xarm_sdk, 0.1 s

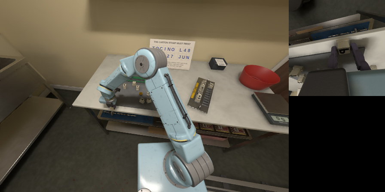R 426 383 835, -1 0 -100, 17 99 0, 33. Base. Camera 16 182 1450, 63 -2 -78, -4 -100 0
arm.set_servo_cartesian([425.8, 383.4, 835.3, 179.9, -0.4, 170.1])
arm.set_gripper_position(386)
base.move(0.0, 0.0, 0.0)

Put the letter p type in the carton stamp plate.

arm.set_servo_cartesian([426.3, 385.4, 828.1, 179.8, -0.3, 170.1])
base.move(-0.1, -0.1, 0.0)
